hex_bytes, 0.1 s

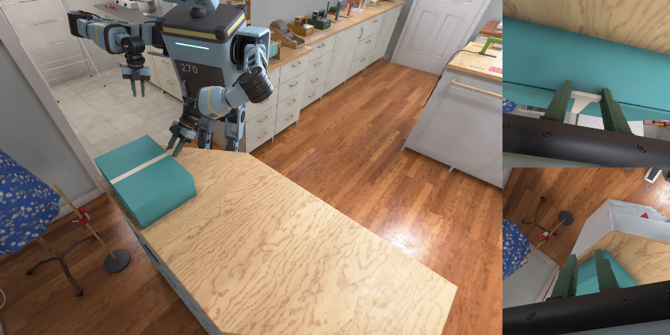R -520 569 1067, -14 98 -14, 95 18 24, 24. L -338 705 813, -49 72 -49, 69 -2 -72, 40. Base. Camera 818, 0 70 71, 100 0 0

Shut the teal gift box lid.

8008008008008008006AA8038037FD7F07FD7FA465800800800
